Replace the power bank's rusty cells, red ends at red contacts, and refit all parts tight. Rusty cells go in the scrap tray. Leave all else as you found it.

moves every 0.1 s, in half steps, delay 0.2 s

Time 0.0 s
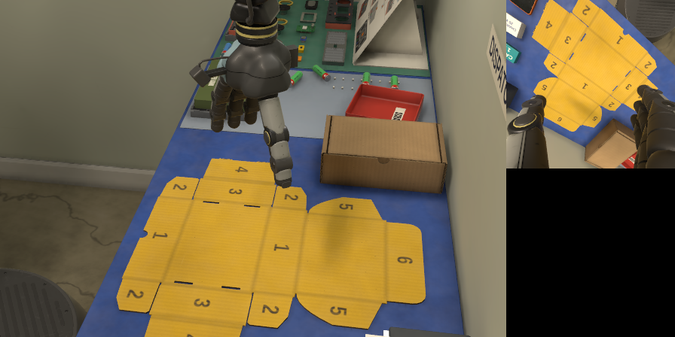C534 R498645481500600500459500591152t500408676i530590678m500590678r470590678e430484503

hold
B505500500
B517500500
B533500500
B547500500
B556500500
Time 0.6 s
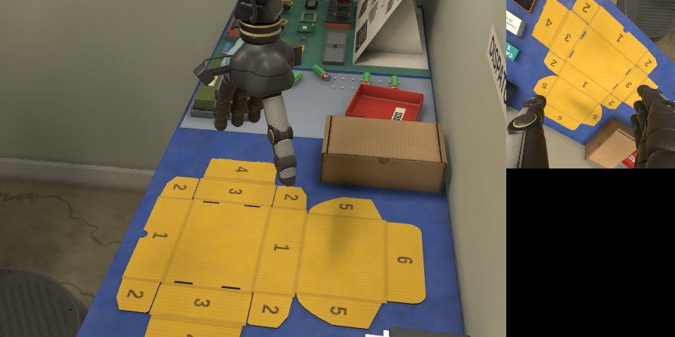C534 R503645483500600500459500591152t500408676i530590678m500590678r470590678e436484506

B560500500
B557500500
B548500500
B534500500
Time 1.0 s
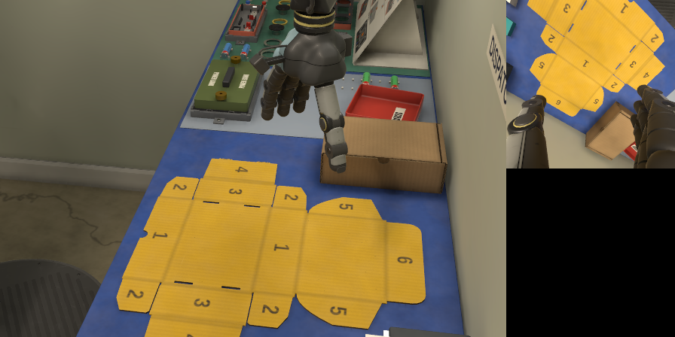C534 R525645493500600500459500591152t500408676i530590678m500590678r470590678e457484515

B518500500
hold
hold
hold
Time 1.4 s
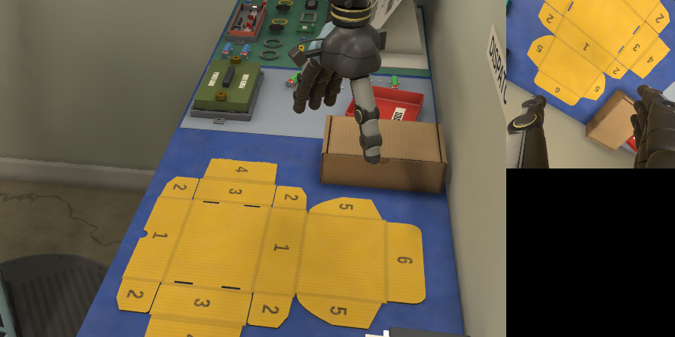C534 R533645497499600500459500591152t500408676i530590678m500590678r470590678e465484520

hold
hold
hold
hold
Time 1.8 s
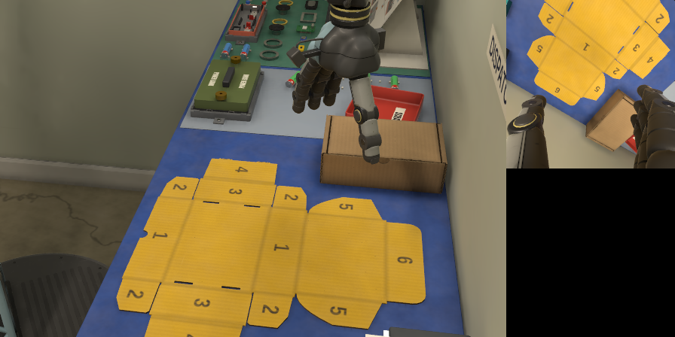C534 R533645497500600500459500591152t500408676i530590678m500590678r470590678e465484519

R500500500
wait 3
R500498500
Re496502502
hold
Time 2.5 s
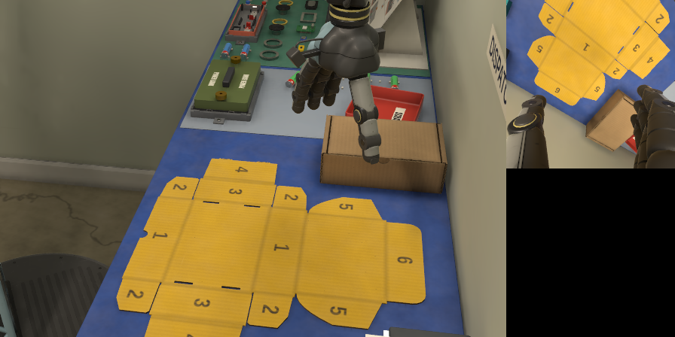C534 R533645497500600500459500591152t500408676i530590678m500590678r470590678e465484519

Re493506503
Re491506504
Re488510504
Re485510505
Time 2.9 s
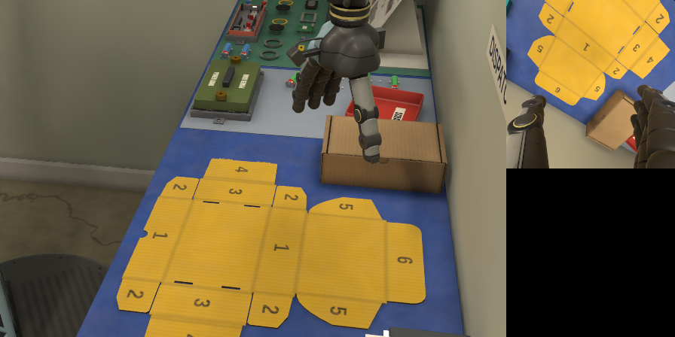C534 R533645497500600500459500591152t500408676i530590678m500590678r470590678e464486520

Re485512505
R500498500e485514505
Re484514507
Re482516506
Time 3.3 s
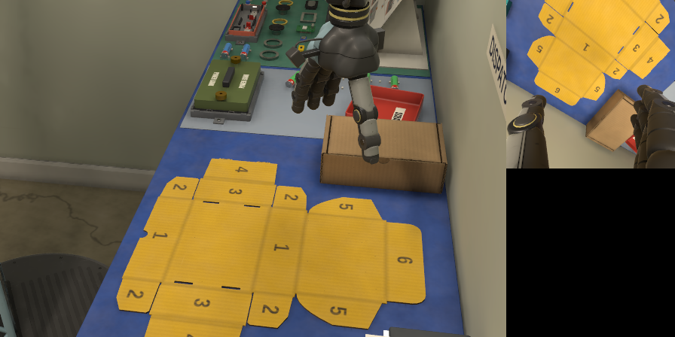C534 R533645497500600500459500591152t500408676i530590678m500590678r470590678e461488521

Re481518507
Re481518507
Re481520507
Re481520507
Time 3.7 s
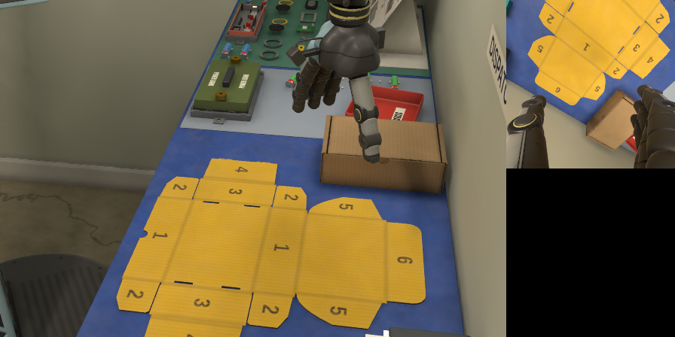C534 R533645497500600500459500591152t500408676i530590678m500590678r470590678e457491522

Re481522507
Re481522507
Re481522507
R497500501e481522507
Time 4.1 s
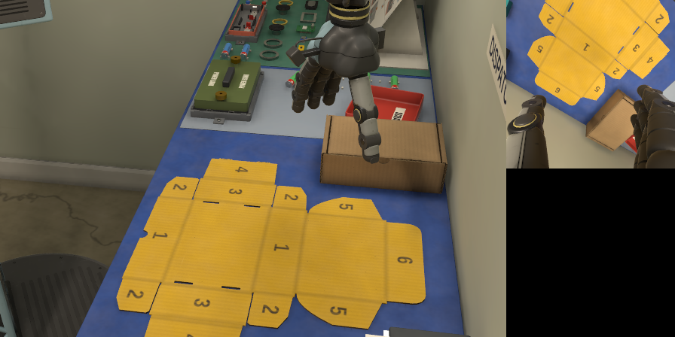C534 R533645497500600500459500591152t500408676i530590678m500590678r470590678e453495524

Re481522507
Re481524507
Re481526507
Re481526507
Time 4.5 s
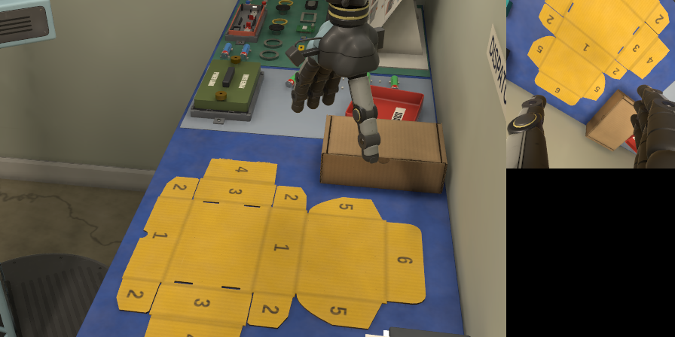C534 R533645497500600500459500591152t500408676i530590678m500590678r470590678e450500525

Re483526508
Re483526508
Re483528508
R500502500e485524505
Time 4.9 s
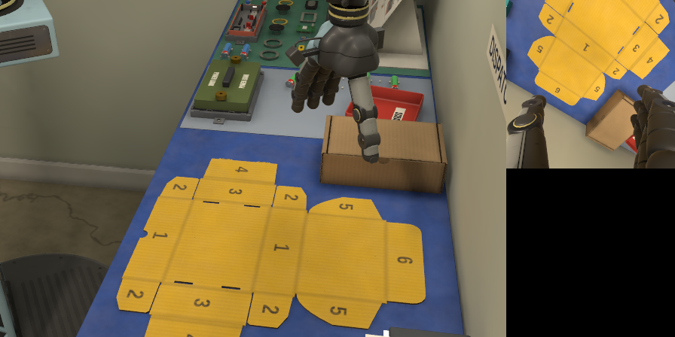C534 R533645497500600500459500591152t500408676i530590678m500590678r470590678e446505527

Re488520504
Re493514503
Re493512503
hold
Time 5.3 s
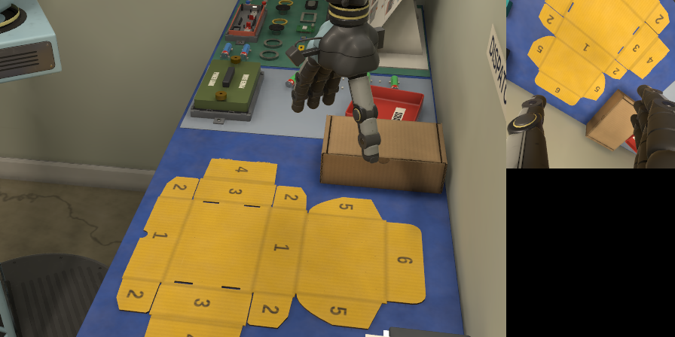C534 R533645497500600500459500591152t500408676i530590678m500590678r470590678e443509528

Re496508502
hold
hold
hold
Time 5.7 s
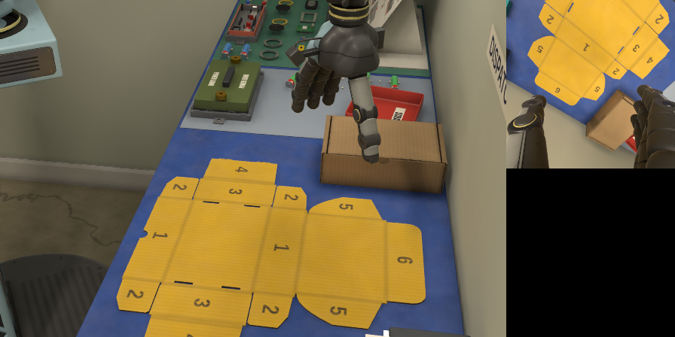C534 R533645497500600500459500591152t500408676i530590678m500590678r470590678e442510528

hold
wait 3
E492504
E468515
E434530
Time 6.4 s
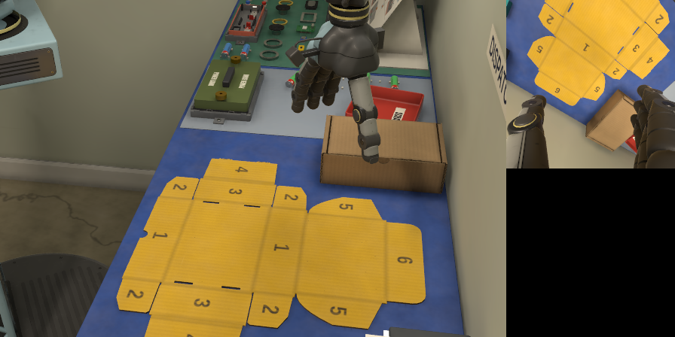C534 R533645497500600500459500591152t500408676i530590678m500590678r470590678e442510528

E403545
E387552
E393550
E419538
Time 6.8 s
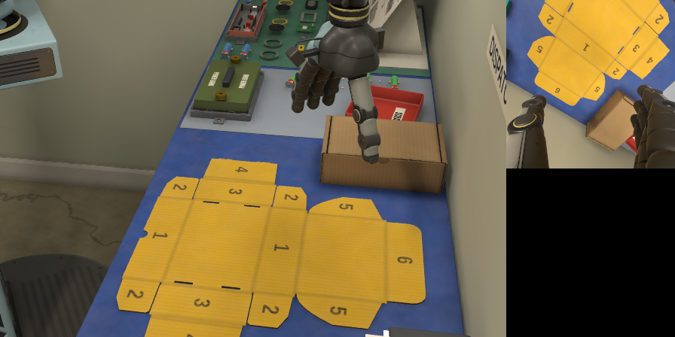C534 R533645497500600500459500591152t500408676i530590678m500590678r470590678e442510528

hold
hold
hold
hold
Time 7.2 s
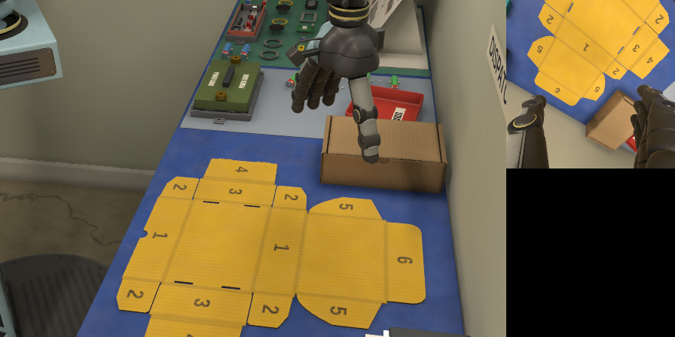C534 R533645497500600500459500591152t500408676i530590678m500590678r470590678e442510528

hold
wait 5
R489502518500528500500t500503500i500497500m500497500r500497500
R480506539500556500500t500507500i500493500m500493500r500493500
R472506553500572500500t500510500i500491500m500491500r500491500
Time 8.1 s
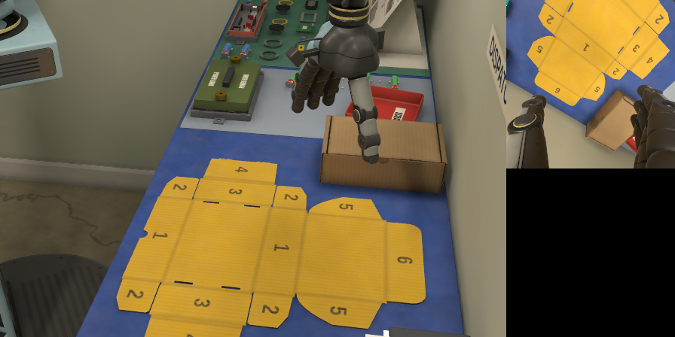C534 R532645497500600500464500593152t500408676i530589678m500589678r470589678e442510529

R472506555500576500500t500510499i500490499m500490499r500490499
R470506551500578500500t500509499i500490499m500490499r500490499
R470506553500580500500t500508500i500489500m500489500r500489500
R470506553500580502500t500507500i500489500m500489500r500489500
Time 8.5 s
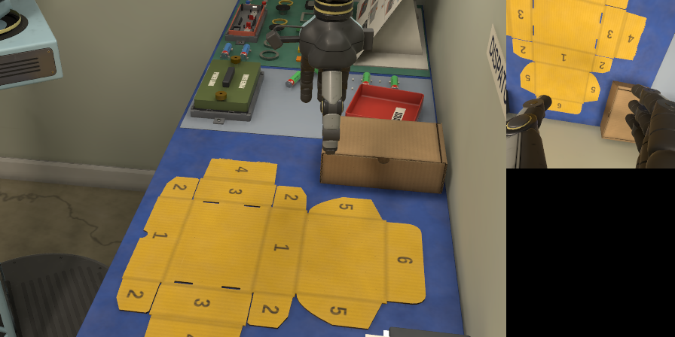C534 R527647508500600500516500599133t500420676i530577678m500577678r470577678e441505540

R470506553500578502500t500507500i500489500m500489500r500489500
R470508553500578502500t500507500i500489500m500489500r500489500
R470506555500578500500t500507499i500489500m500489500r500489500
R472504553500580500500t500508499i500488500m500488500r500488500
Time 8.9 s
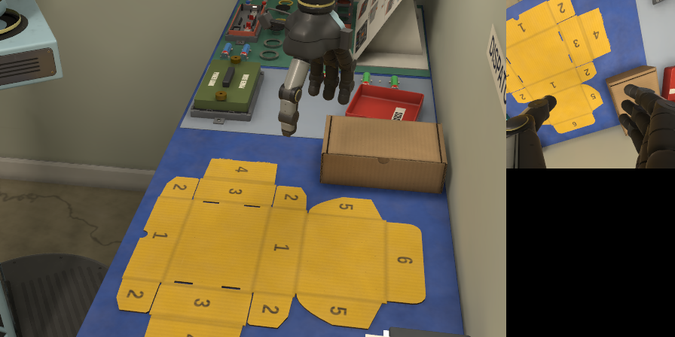C534 R521648519499600500565500576112t500428676i530564678m500564678r470564678e439502550

R470506553500578500500t500509500i500488500m500488500r500488500
R470508553500578500500t500509500i500488500m500488500r500488500
R470506553500578500500t500510500i500488500m500488500r500488500
R470506553502580500500t500510500i500488500m500488500r500488500
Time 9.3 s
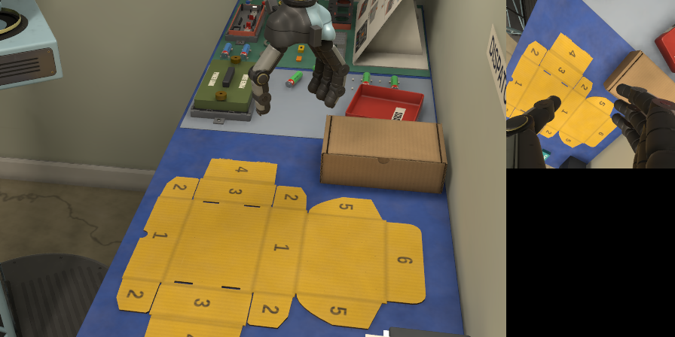C534 R515649529500600500595500531089t500437676i530550678m500550678r470550678e437500561

R472506553502580500500t500511500i500488500m500488500r500488500
R470508553500578502500t500510500i500488500m500488500r500488500e488496557
R470506553500578502500t500511500i500489500m500489500r500489500e486498559
R470506555500578502500t500511500i500495500m500495500r500495500e484496557
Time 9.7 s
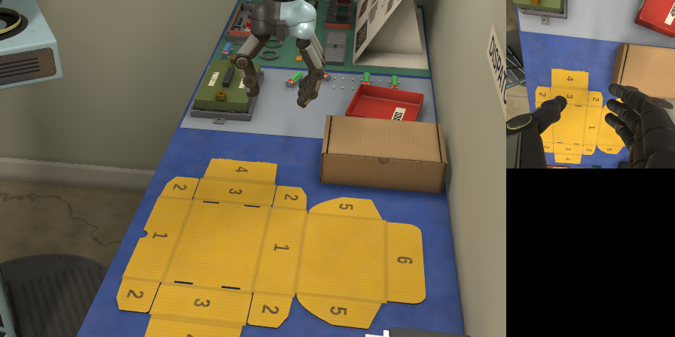C534 R509650540500600500597500476064t500448676i530536678m500536678r470536678e434498571

R470506553500580500500t500512500i500496500m500496500r500496500e484496553
R472506553500580500500t500512500e484496553
R470508553500578500500t500512500e482498553
R470506553500578500500t500506498i500496499m500496499r500496499
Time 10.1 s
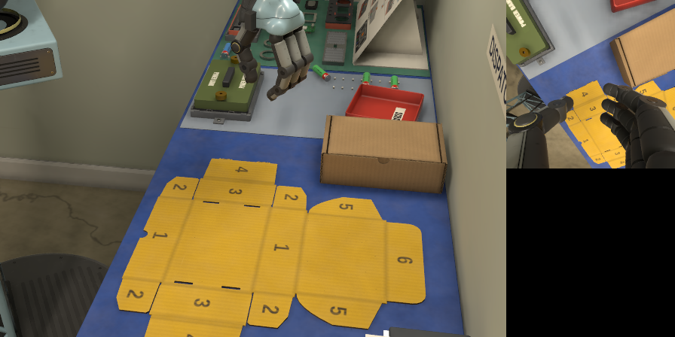C534 R503652551500600500570500428045t500460676i530529678m500529678r470529678e431497582

R470506553500578500500t500501500i500499500m500499500r500499500
R470506553500580502500t500502500i500501500m500501500r500501500
R472508553500580502500t500505499i500498500m500498500r500499500
R470508553500580502500t500515496i500493498m500493498r500493498
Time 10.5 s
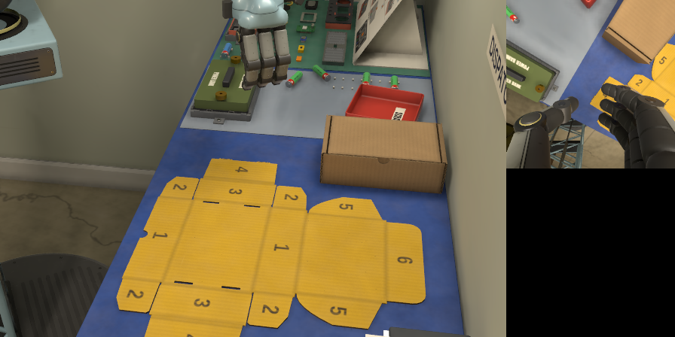C534 R498653561500600500522500402038t500466676i530527678m500527678r470527678e426497593

R470508553500578500500t500501500i500501500m500501500r500501500
R470506553500578500500t500498502
R470508553500578500500t500495502
R470508553500580500500
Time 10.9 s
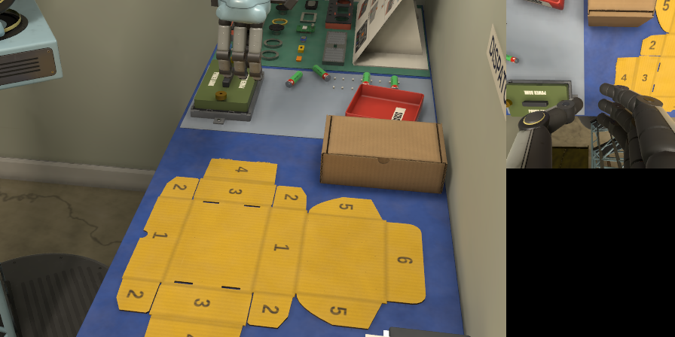C534 R492654572500600500468500405031t500472675i530526677m500526677r470526677e422498603

R470508553500580500500
R472506553500580500500
R470508553500578502500e467520567
R470512553500578502500e467524569
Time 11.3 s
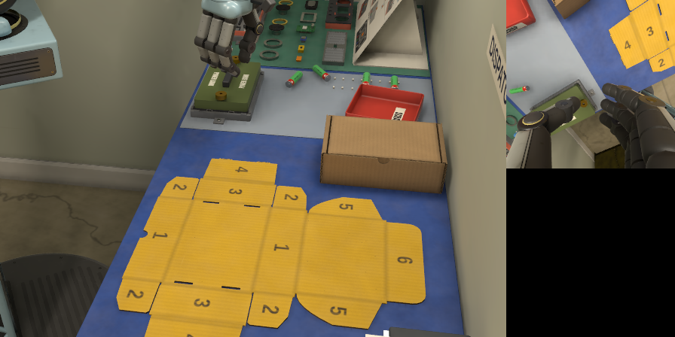C534 R486656582500600500423500437035t500470676i530528678m500528678r470528678e415500615

R472518553500576500500e471528569
R476530545500566500500e485530561
R479540535500552500500e500534550
R489546520502532500500e515532533
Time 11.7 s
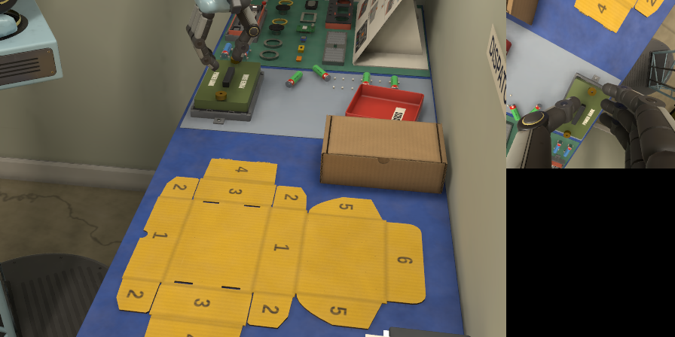C534 R480659593500600500401500483035t500470676i530528678m500528678r470528678e410505629

R494542510502516500500e523524519
R498526502
R500510500500502500500
hold
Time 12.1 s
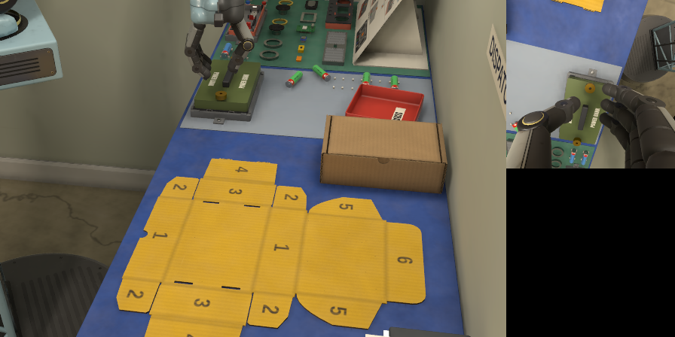C534 R479667596500600500400500499035t500470676i530528678m500528678r470528678e413511634

hold
hold
hold
hold
hold
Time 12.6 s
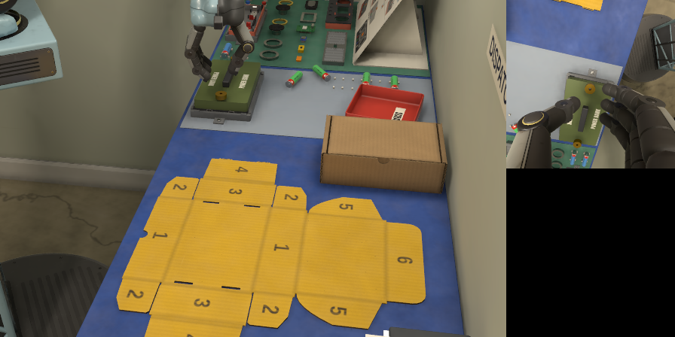C534 R479667596500600500400500499035t500470676i530528678m500528678r470528678e413511634

R500516496
R502532492
R504544490
R504546492
R502542494
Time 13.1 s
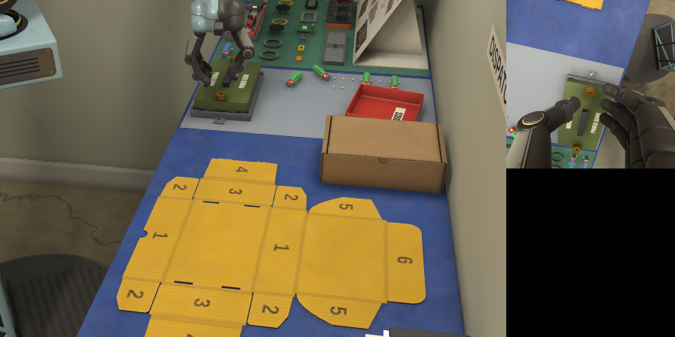C534 R479673595500600500400500499035t500470676i530528678m500528678r470528678e418513635

R502538496
R500528498
R500520498
R500510500
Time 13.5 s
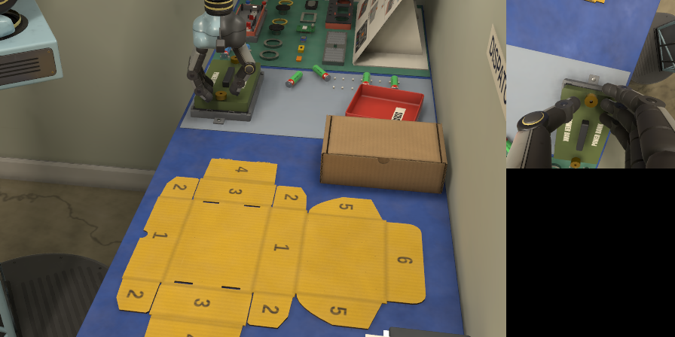C534 R479680594500600500400500499035t500470676i530528678m500528678r470528678e424518635

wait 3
Rt500499500
Rt500498501
hold
Rm500501501
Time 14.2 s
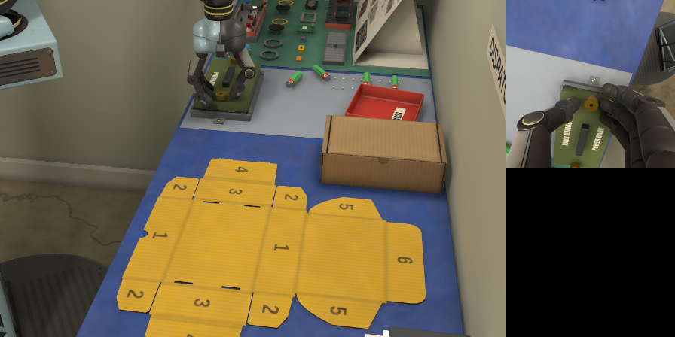C534 R479681594500600500400500499035t500470676i530528678m500528678r470528678e425518635

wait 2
R500500500500498500500t500503500i500497500m500497500r500497500
R500500500500496500500t500505500i500496500m500495500r500496500
hold
R500500502500496500500t500505500i500496500m500495500r500496500
R498498502500496500500t500505500i500496500m500495500r500496500
R498498500500488502500i500496500r500496500
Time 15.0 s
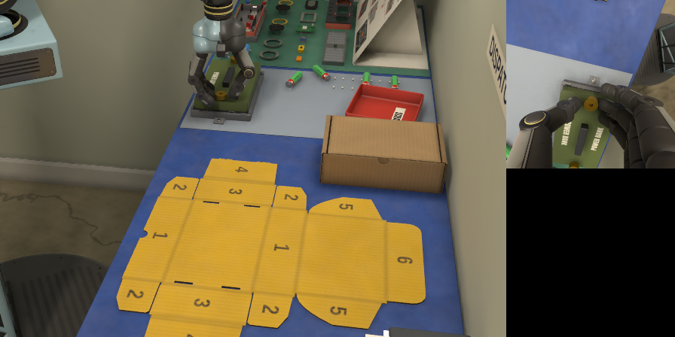C534 R479681594500600500400500498027t500473676i530525678m500524678r470525678e425518635

R500498500500458500500t500501500i500501500m500499500r500501500
R500500500500424500500t500508497i500498499m500496498r500498499
R500498498500404500500t500516494i500494498m500492497r500494498
R500498498500398500500t500520491i500491497m500489496r500491497
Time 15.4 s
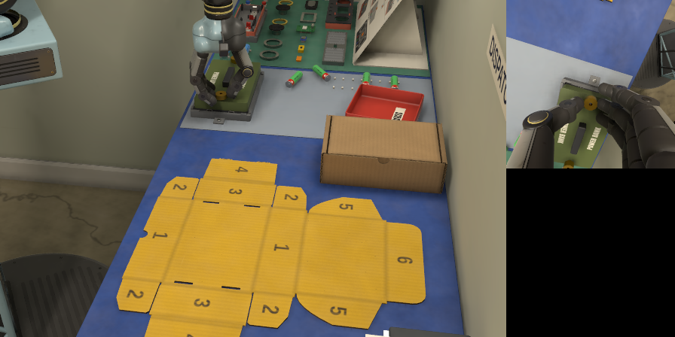C534 R479681594500600500402500478022t500476676i530522678m500522679r470522678e426516631

R500498500502396500500t500518492e514476449
R498498498502394500500t500517493i500494499m500487496r500494499
R498498496500392500500t500513495i500498500m500487496r500498500
R500498496500388500500t500512496i500500501m500488497r500500501
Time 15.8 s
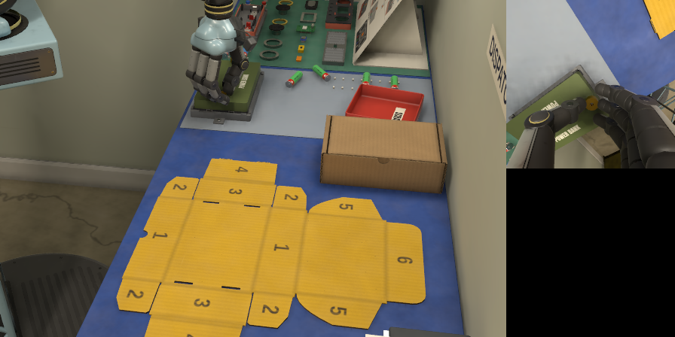C534 R479681594500600500440500420018t500481674i530514675m500522678r470514675e429511621

R500498496500386500500t500510497i500502501m500490498r500502501
R500498496500386498500t500508497i500503501m500492498r500503501
R500498496500386498500t500506498i500504501m500493498r500504501
R502498496500386500500t500504498i500504501m500494498r500504501
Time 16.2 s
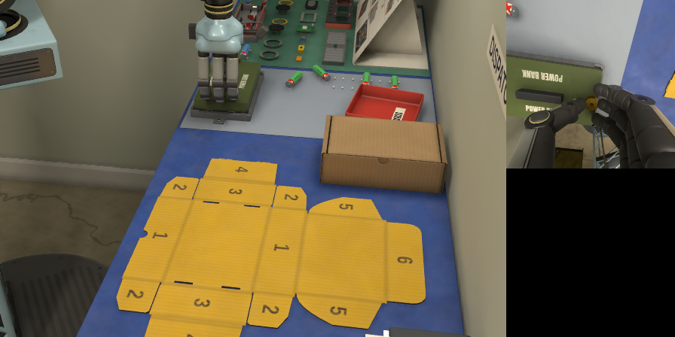C534 R479681594499600500513500401019t500480675i530514676m500522679r470514676e432507610

R504500496500386500500t500503499i500504501m500495498r500504501
R502500496500386500500t500504499m500494498
R502498496502386500500t500507498i500501500m500494498r500501500
R502498498500386500500t500511497i500498500m500493498r500498500
